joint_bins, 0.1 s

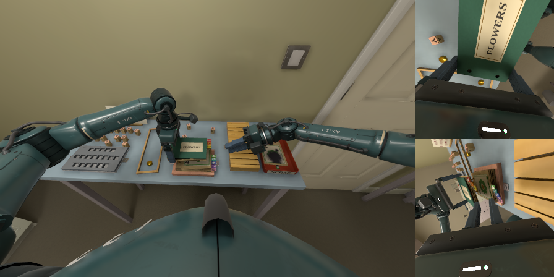R joints 79 47 -103 93 -31 40 3, 464 -66 955, -2 87 -49, -1 -49 -87, 20. L joints 69 37 -73 100 -106 96 152, 460 152 947, -1 0 -100, -100 -3 1, 107. Torso joints 442. Base. Head 3 46. Camera 110 4 1371, 70 4 -72, 5 -100 0

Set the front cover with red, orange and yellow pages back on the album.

128 128 128 128 128 128 128 47 127 126 127 127 127 127 129 216 128 128 128 128 128 128
